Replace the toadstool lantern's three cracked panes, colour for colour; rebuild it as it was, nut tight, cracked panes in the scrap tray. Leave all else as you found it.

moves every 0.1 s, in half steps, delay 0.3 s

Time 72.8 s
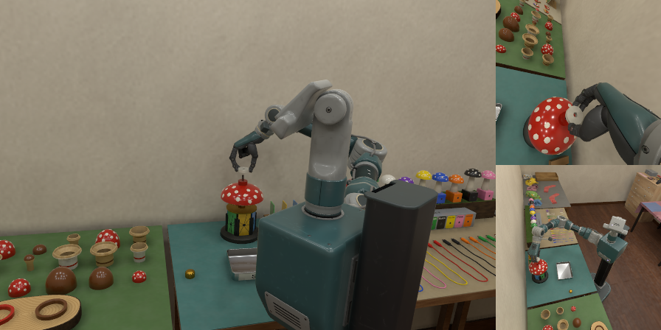C516 R501596569499600500404499527031t515521624i524568626m506567625r490543556l478541551e595571528

R474570409500512500500
R474570409500512500500
R474570409498512501500
R473568407498512501500e485500506
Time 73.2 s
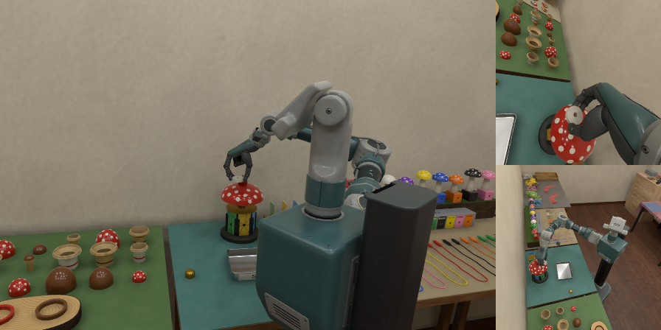C516 R496602553500600500406500534031t515521624i524568626m506567625r490543556l478541551e598571526

R471568408498514501500
R473568407500514500500
R474568409500514500500
R474568409500512500500
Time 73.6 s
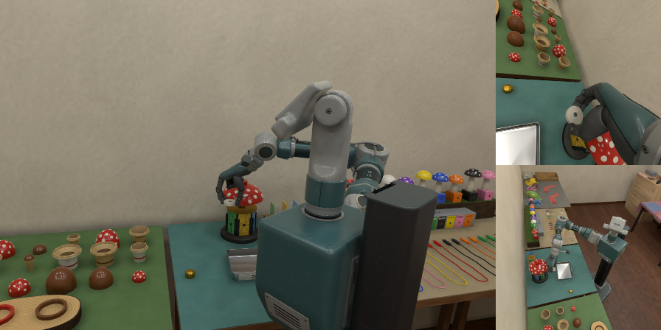C516 R491617536500600500409500542031t515521624i524568626m506567625r490543556l478541551e597573527

R474568409498512501500
R474574415498512501500e422510515
R479582427500512500500
R484582446500510500500
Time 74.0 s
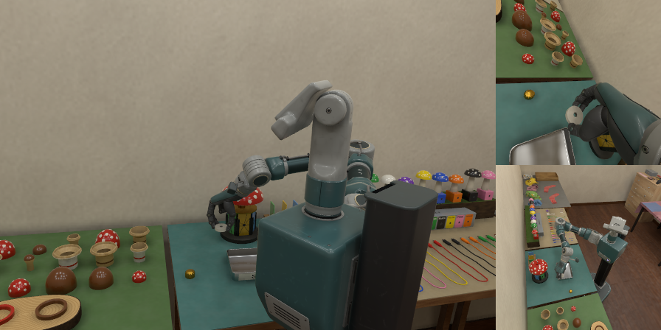C516 R486631518500600500414500550031t515521624i524568626m506567625r490543556l478541551e587573530

R493572466t503521495m500493498
R498550486
R500524496
hold
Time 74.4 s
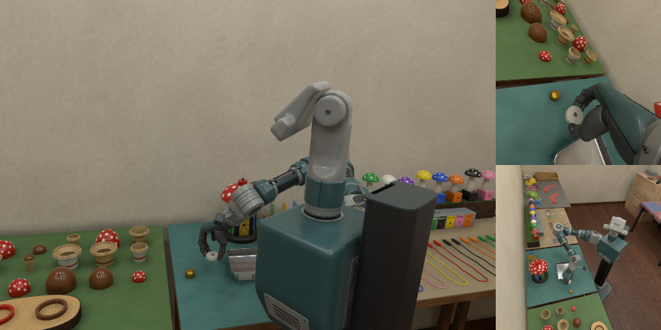C516 R481647503500600500418500557031t515521624i524568626m506567625r490543556l478541551e570577533

hold
hold
hold
hold
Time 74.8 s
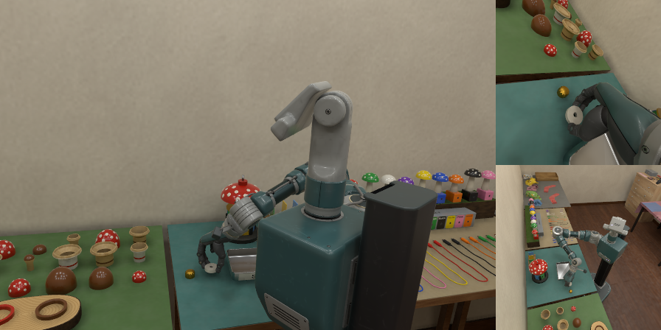C516 R481654502500600500418500557031t515521624i524568626m506567625r490543556l478541551e568582533

R499498498
hold
hold
R499500498
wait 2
R499512498
R499524498t502516497i498489497m500495498
R501524497t501505499i499496499m500498499
R501514497t500499500i500501500m500501500
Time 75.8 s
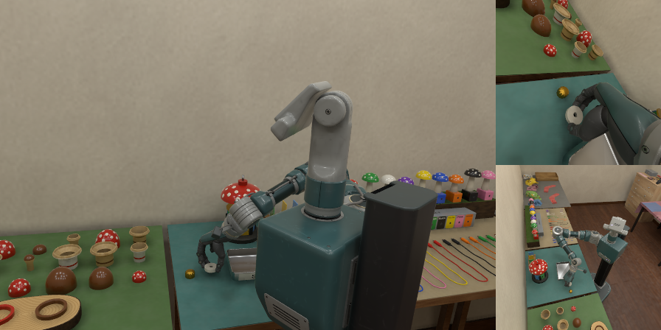C516 R481654502500600500418500557031t515521624i524568626m506567625r490543556l478541551e568581533

Rt500499500i500501500
Rt500499500i500502500m500502500
Rt500498500i500502500m500503500
Rt500495500i500507500m500507500r500499501l500499501
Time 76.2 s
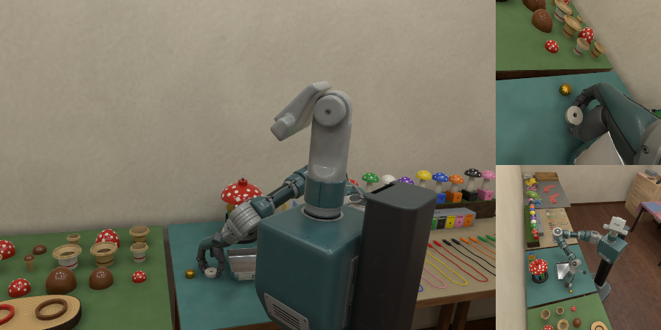C516 R481658502500600500418500557034t515519625i524569626m506568625r490543556l478541551e567584534

Rt500494500i500509500m500509500r500499502l501497503
Rt500497500r500498506l500498505
Ri500503500r500499504
R499494498t500503500i500499500m500499500l500500502e500488500
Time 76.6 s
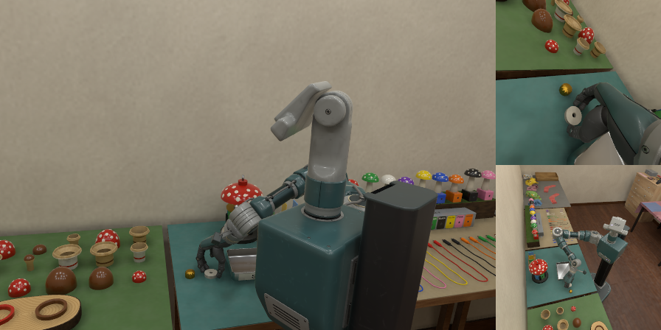C516 R481658502500600500418500557043t515516625i524574626m506573625r490542557l478541551e567584534

R499476498m500499500r500500502l500501503
R501452502
R508428519500496500500r500500502l500501503
R514408540500492500500r500500502
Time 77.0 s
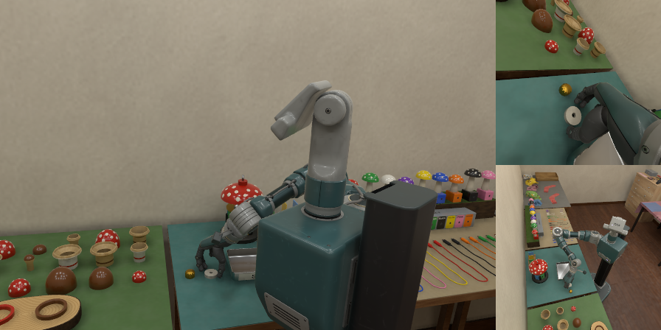C516 R481657502500600500418500557048t515515625i524578626m506577625r490541561l478539556e567584534

R519404562500490500500r500500502l501500501
R523410573500488500500r500500502
R524416581500486500500l501499500
R525416583502486499500r500499501l500499500e572484480
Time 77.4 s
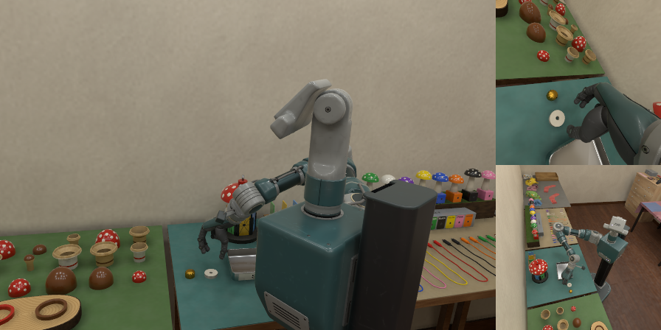C516 R483642508500600500416500554046t515516625i524578626m506577625r490541564l478540559e574577533

R526418585502486499500e559488480
R526422586502486499500e547494483
R528428590500486500500
R530434594502486499500
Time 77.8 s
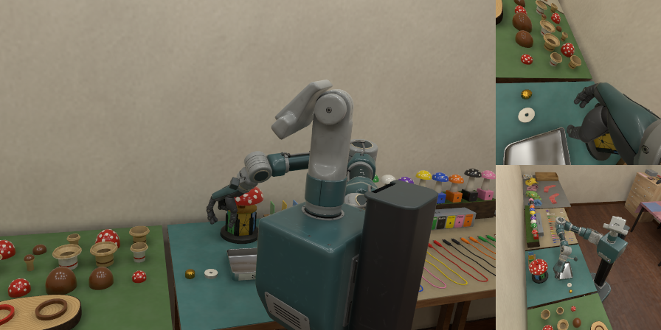C516 R487627522500600500412500548046t515516625i524578626m506577625r490541566l479539559e590572529

R530438596502486499500
R529442598502486499500
R530446600500486500500
R531450598502486499500e486490503
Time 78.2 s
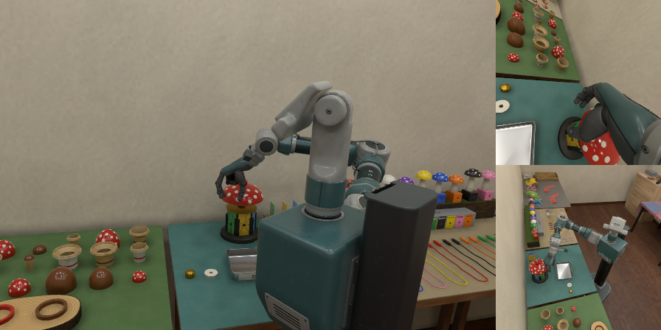C516 R493610543500600500407500538046t515516625i524578626m506577625r490540566l478539559e598572527

R527458582502488499500
R520468559502492499500
R510486530
hold
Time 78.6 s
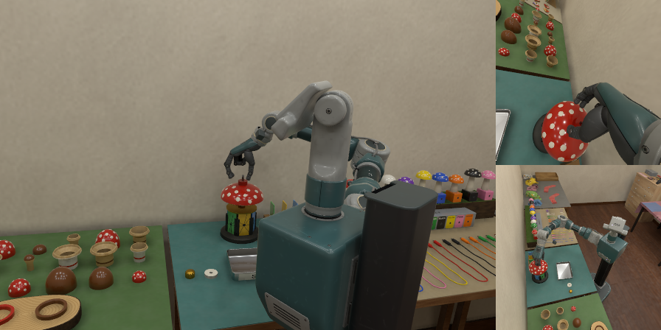C516 R499600564499600499404500528046t515516625i524578626m506577625r490540566l478539559e597571527

hold
hold
hold
hold
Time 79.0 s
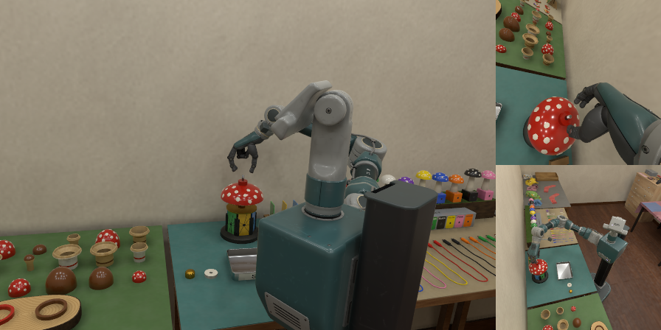C516 R501597570500600499403500526046t515516625i524578626m506577625r490540566l478539559e595570527

R500498496
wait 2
R501502497
R501518497
R501536497t500503500i500496500m500497500
R500546496t500505500i500494500m500495500
R500544496t500505500i500493500m500495500
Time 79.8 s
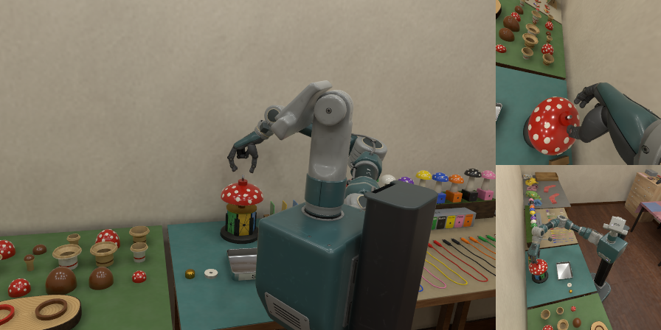C516 R501597570500600500403500526046t515516625i524578626m506577625r490540566l478539559e595570527

R500530496t500505500i500493500m500495500
R499516498t500505500i500493500m500495500
R498504496t500505500i500493500m500495500
Rt500500499i500498499m500495500
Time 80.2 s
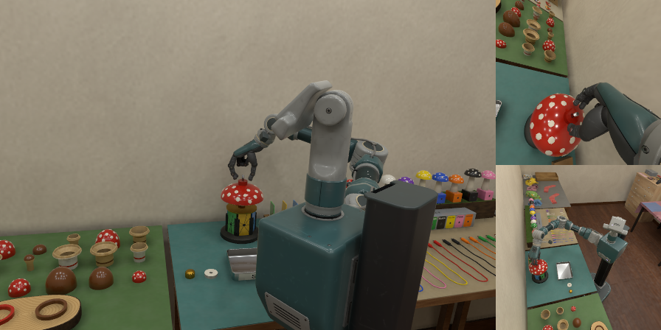C516 R501605570500600500403500526037t515520625i524572626m506573625r490540566l478539559e597573527

R500500496m500495500
Rm500495500
Rt500506499i499496499m500499499
Rt501514498i499492499m500496498r500501498l501500498
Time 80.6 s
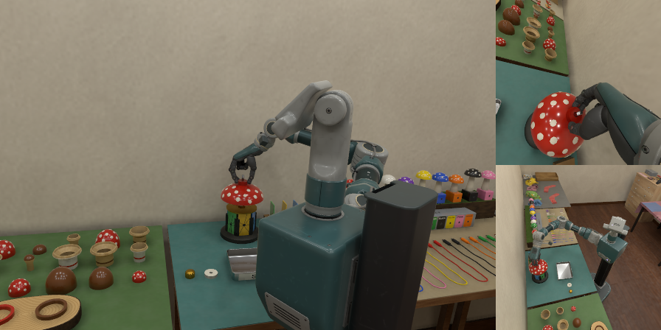C516 R501607570500600500403500526029t515523625i524567626m506567625r490540566l478539559e597574527

R501496497t502521495i498489497m500493496r500500497
R501494497t502520495i498488497m500491496r500500497l501501497
R498492496t502520495r500500497
R498480496r500500497l500500498
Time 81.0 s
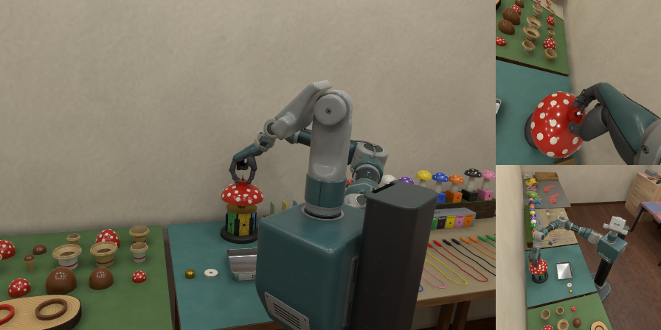C516 R501608570500600500403500526027t515524624i524566626m506565625r490540565l479539558e597574527

R498464496r500500497l500500498
R501442497r500500497l500500498e490474497
R501424497
R499410498r500501497l500501498
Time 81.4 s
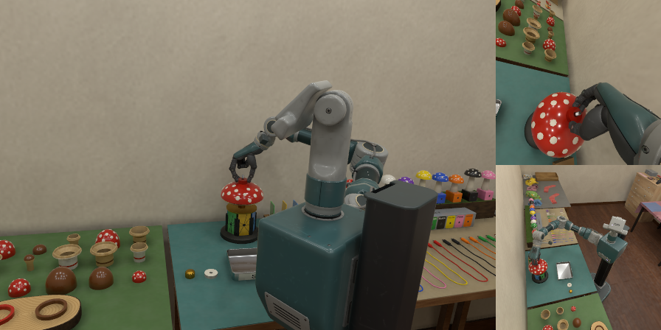C516 R501605570500600500403500526026t515525624i524566626m506565625r490540561l479540555e597573527

R498406496
R483414496
R456430492r499501499l500501499
R425454490
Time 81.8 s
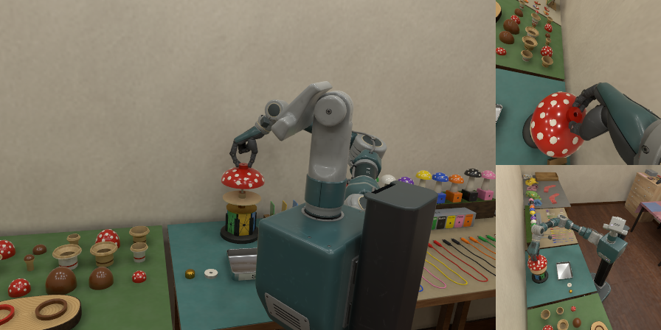C516 R501592570500600500403500526026t515525624i524566626m506565625r490540558l479540553e594568527

R404482487e420470505
R397508486r500502499e420480505
R399530485e424494505
R408548486e431510506
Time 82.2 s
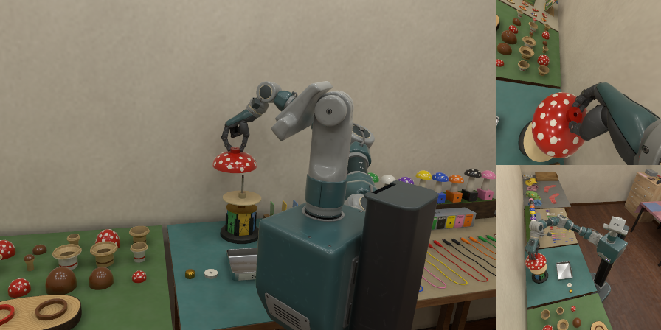C516 R494578569500600500403500526026t515525624i524566626m506565625r490542557l478541552e584561528

R417564488e440520507
R433578488e455528507
R449592491e470536510
R465602493e483542511
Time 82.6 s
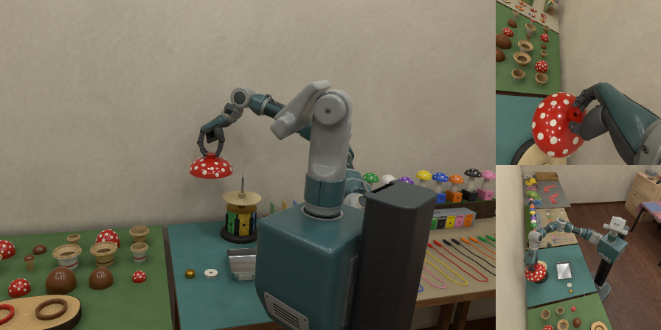C516 R471585566500600500403500526026t515525624i524566626m506565625r490543556l478542551e568559528

R475604493e489542511
R483606494e493542509
R489606494e496546510
R491606495e493544509
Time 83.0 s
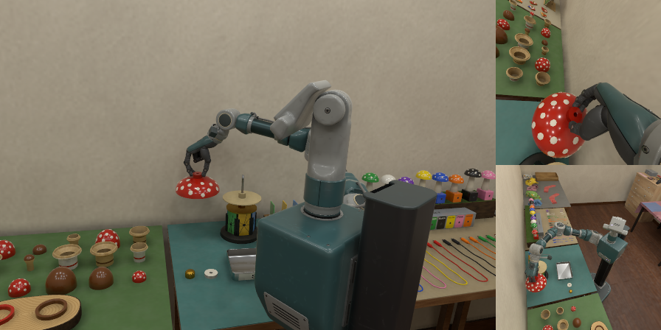C516 R461604565500600500403500526026t515525624i524566626m506565625r490543556l478542551e561565530

R494606496e492544507
R498596496
R501576497
R501548497
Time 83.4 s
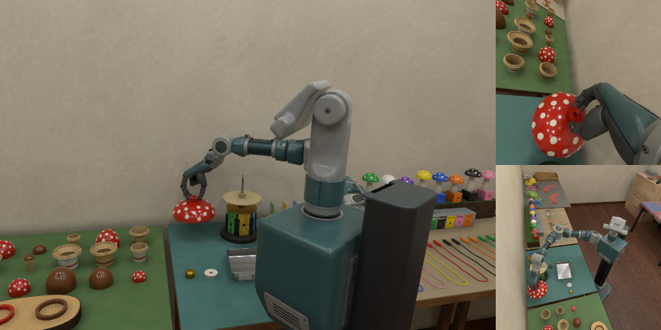C516 R458626565500600500403500526026t515525624i524566626m506565625r490543556l478542551e560573532

R501520497
hold
hold
R498498496
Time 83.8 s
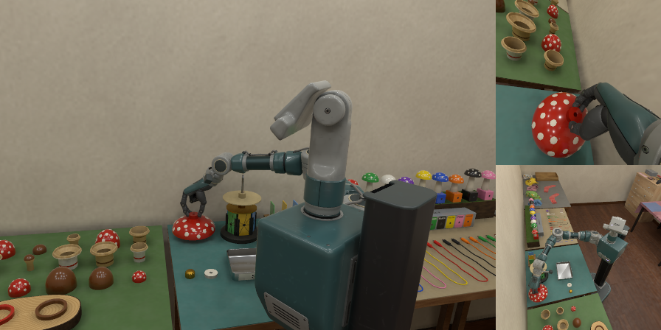C516 R458640565500600500403500526026t515525624i524566626m506565625r490543556l478542551e560580533

hold
R500506496
R502516495
R501522493t501510498i499494499m500496499
R500516496t501500500i500499500m500499500
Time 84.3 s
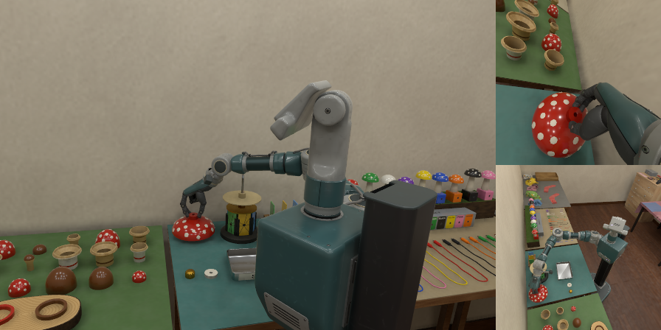C516 R458641565500600500403500526026t515525624i524566626m506565625r490543556l478542551e559581533

R500506496t500499500i500501500m500501500
Rt500499500i500502500m500502500
Rt500499500i500502500m500503500
Rt500498500i500503500m500503500
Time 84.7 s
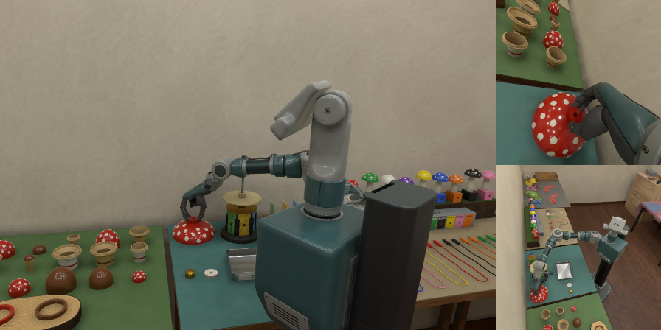C516 R458644565500600500404500526027t515524624i524566626m506565625r490543556l478542551e559582533

Rt500492500i500509500m500509500r500498503l500499502
Rt500494500r500499503l501497503
Ri500506499m500506500r500498506l501498505
Rm500503500r500500504
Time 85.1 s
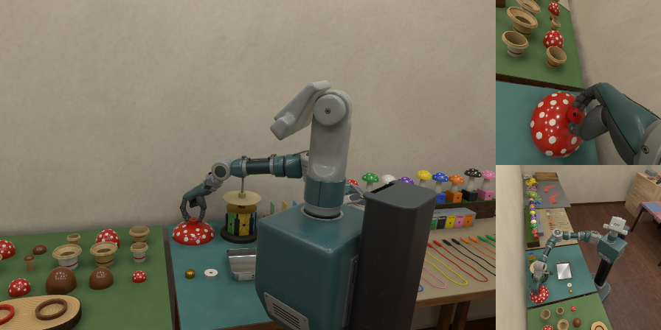C516 R458644564500600500403500526031t515522625i524569626m506568625r490543556l478542551e560582533

R501496497t500504500i500497500m500498500r500499506l500500505
R501478497t500508500i500496500l500500503
R503454497t500503500i500498500m500498500r500499503l500500502e502482499
R517426493t500504499i500497499m500498499e519468499
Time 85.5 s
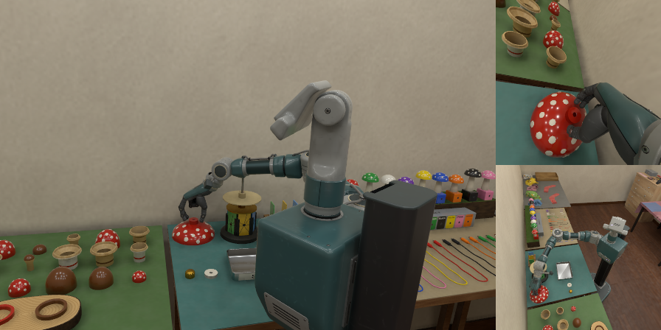C516 R458644564500600500404500526046t515516625i524577626m506576625r490541561l479539556e560582533

R537410489t500499500i500499500m500499500e538458498
R557402487
R571406484t500498500i500501500
R578410484
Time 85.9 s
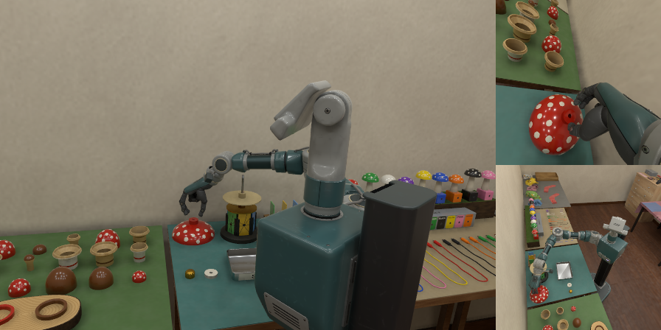C516 R459637564500600500403500526037t515521624i524574625m506574625r490540566l478539559e561578533

R578414485
R581416491
R582420499e565484484
R586430515
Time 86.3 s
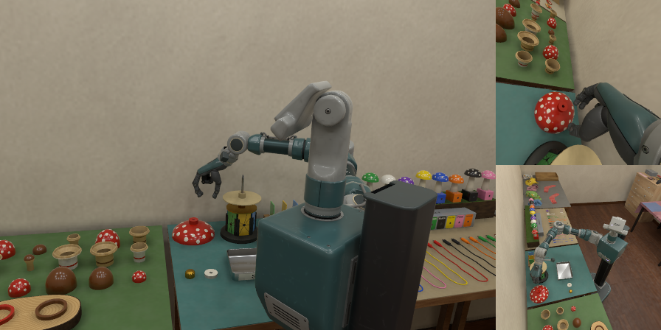C516 R473618562499600500404499526038t515521624i524573625m506573625r490540566l478539559e576571532

R587442527
R573464537
R554484536
R527496524
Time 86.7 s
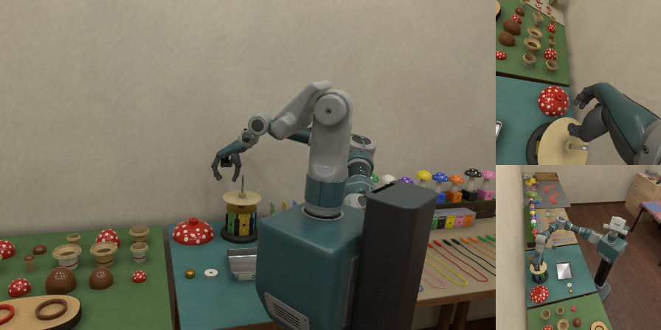C516 R490602562499600500403499526038t515520624i524574625m506573625r490540566l478539559e589568529

hold
hold
hold
hold
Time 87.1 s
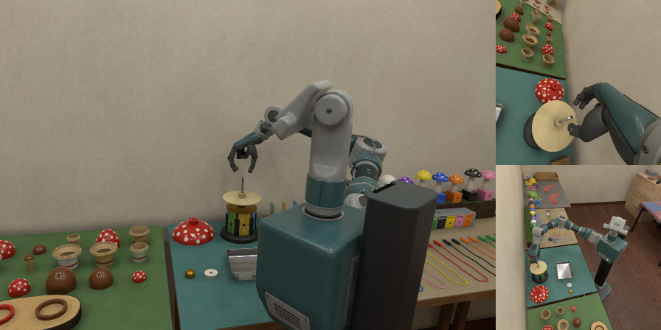C516 R501597570499600500403500526038t515520624i524574625m506573625r490540566l478539559e595570527

R500520496
R500542496
R500558496e511516500
R498556496e510512498
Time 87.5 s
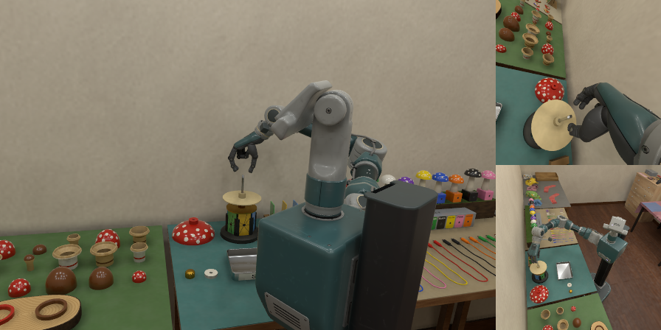C516 R501597570500600500403500526038t515520624i524574625m506573625r490540566l478539559e595570527

R498554496
R500552496t500502500i500498500m500498500
R500550496t500504500i500496500m500495500
R501546497t500504500
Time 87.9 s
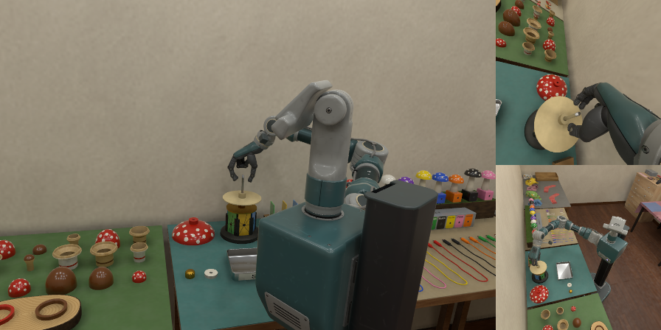C516 R501606570500600500403500526038t515520624i524574625m506573625r490540566l478539559e597573527

R499532498t500504500i500496500m500495500
R501516497t500503500i500496500m500495500
R500504496t500503500i500496500m500495500
Rt500503500i500496500m500495500
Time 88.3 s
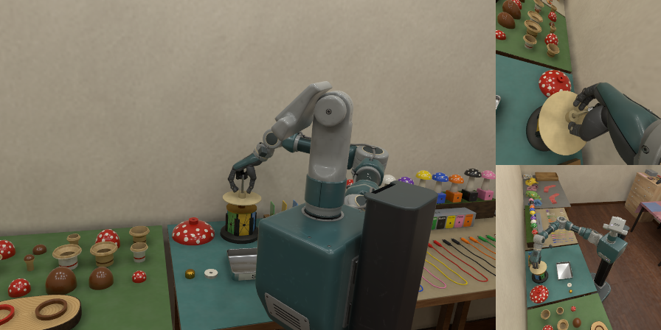C516 R501618570500600500403500526031t515523624i524570625m506569625r490540566l478539559e598576527

Rt500504500i500496500m500495500
Rt500501500i500496500m500499500
Rt500499500i500496500m500501500
Rt500504499i499500500m500498499
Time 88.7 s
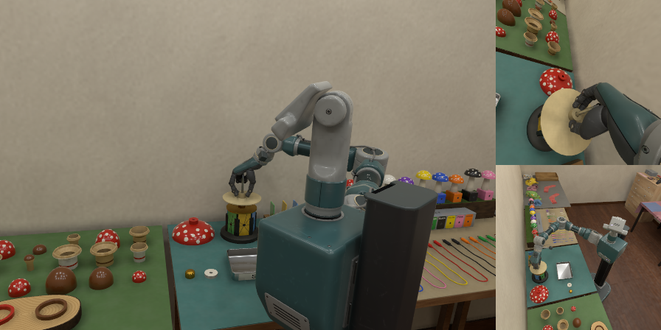C516 R501620569500600500403500526023t515527624i524566625m506564625r490540566l478539559e598577527

R499496498t501512497i499497499m500494498r500500498l500500499
R499494498t501513497i499496499m500493498r500500497l501500497
R498492496t501513497i499494498
R500482496t501513497m499493497r500500497l501501497
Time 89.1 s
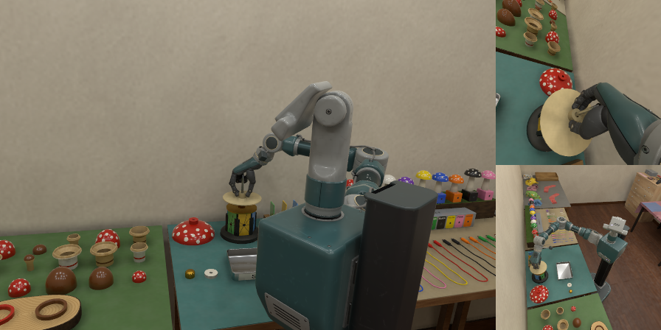C516 R501620569500600500403500526022t515526624i524563625m506563626r490540566l478539559e598577527

R500470496i499494498r500500497
R498450496l500500498
R498434496t500514496m500493497r500500497l500500498
R499422498t500516495i499493498m500492497l500500498e486474502
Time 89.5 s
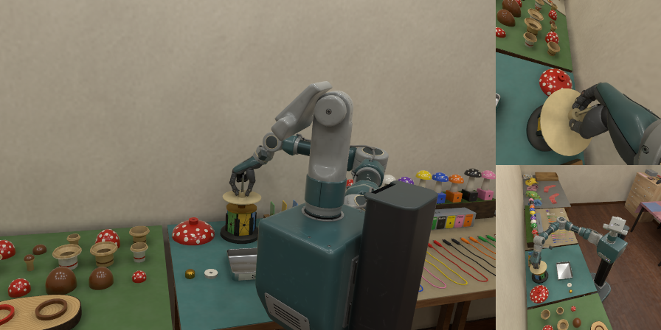C516 R501619570500600500403500526019t516529624i523563625m506562625r490540562l479539556e598577527

R499416498t500518494i499492497m500491496r500501497l500501498e487470499
R498416496t501519494i499491497l500501498e481470501
R498418496e482470499
R490430487500504500500r499501499l500501499
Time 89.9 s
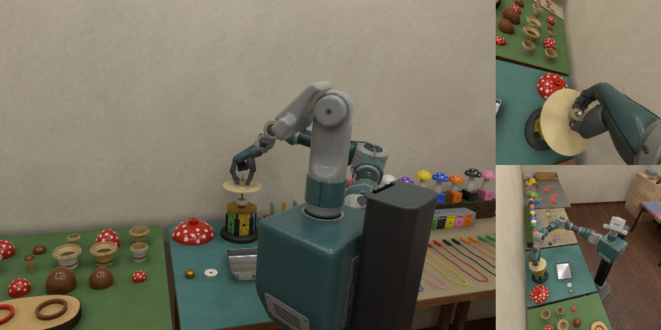C516 R501607570500600500403500526018t516529624i523563625m506561625r490540559l479540553e597573527

R475450465500512500500
R456482440500520500500
R443512424502526499500t500518494r500502499
R437536415500528500500
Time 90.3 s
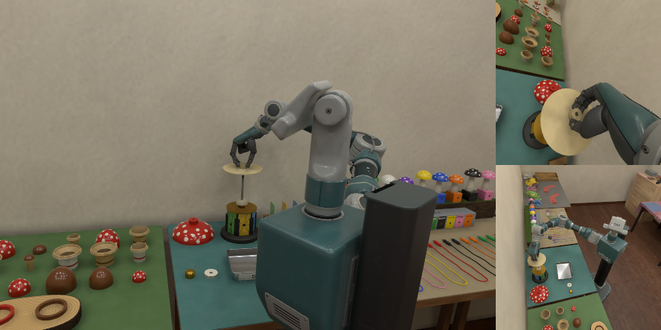C516 R501591569500600500404500527017t516530624i524562625m506561625r490541557l478541552e594567527

R437548413500530500500e475484502
R441556418498532501500e467482503
R442562422500532500500e457482505
R446570427498534501500e447488507
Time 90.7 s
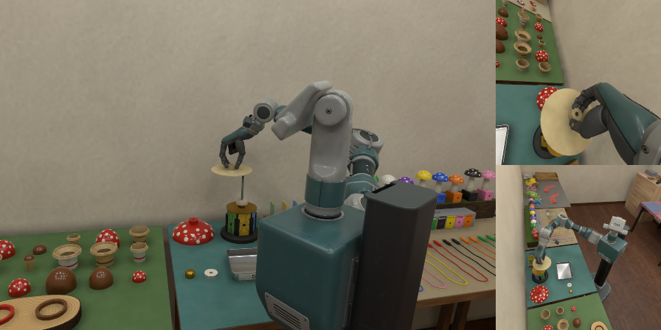C516 R492590558500600500408500540017t516530624i524562625m506561625r490543556l478542551e590564527

R448576430498534501500e436490507
R452582435498534501500e429496507
R456588440500532500500e422502506
R464594448500530500500t499515496i499493498m500492497e422514506
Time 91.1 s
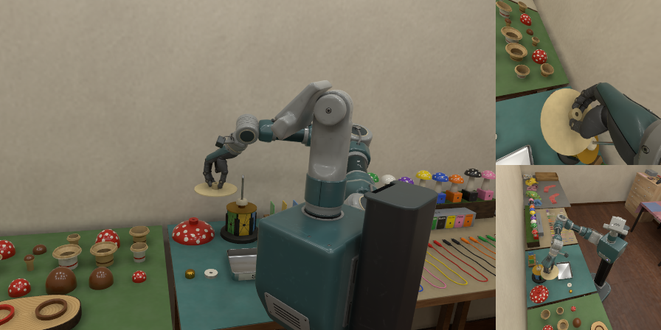C516 R479604540500600500421500562017t516530624i524562625m506561625r490543556l478542551e582560528

R470600458500524500500t499513496i499494498m500493497e427526506
R478604468501516502500t499512497i499495499e440536507
R486608476e454544508
R491598484e466544507
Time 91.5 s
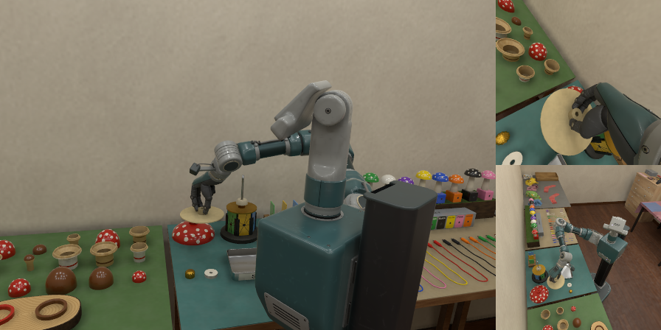C516 R470622529500600500437500578017t515530624i524562625m506561625r490543556l478542551e566560529

R496580491
R498550496500500500500t500515496i498494498m500492497
R500522496t500513496m500493497
Rt500514496
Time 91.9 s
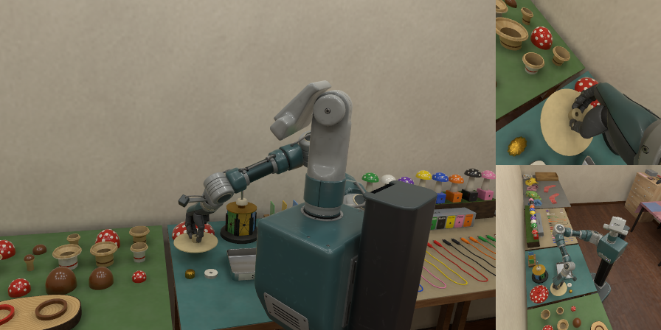C516 R466644524500600500442500582018t515529624i524562625m506562625r490543556l478542551e556568530

R501498497t500513496
hold
hold
hold
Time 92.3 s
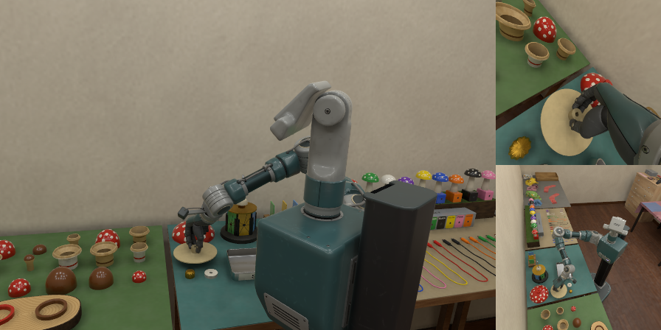C516 R466651524500600500442500582018t515529624i523563625m506562625r490543556l478542551e554572531

R498512496
R498524494t500510498i500496499m500495498
R500524494t500503499i500499499m500498499
R500512496t500499500i500501500m500501500
R501504497t500499500i499501500m500501500
